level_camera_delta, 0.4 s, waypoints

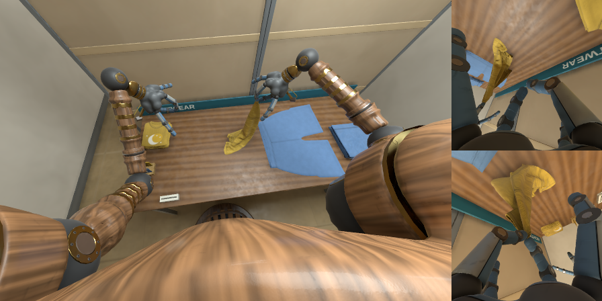R 179 616 623, -52 85 11, -84 -48 -25, 0, tips 0 -11 176, 115 0 177, 0 6 173, -116 0 177. L -275 614 550, 45 85 27, -88 48 -3, 3, tips 0 12 178, 141 0 162, 0 -11 177, -141 0 162. Base. Camera 970, 0 89 45, 100 0 0

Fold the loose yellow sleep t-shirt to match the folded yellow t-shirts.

R495449524506500503500t500521485i501500500m500474479r500500500 L495449523507500499497t500494501i505500496m500503502r495500496 B500500500
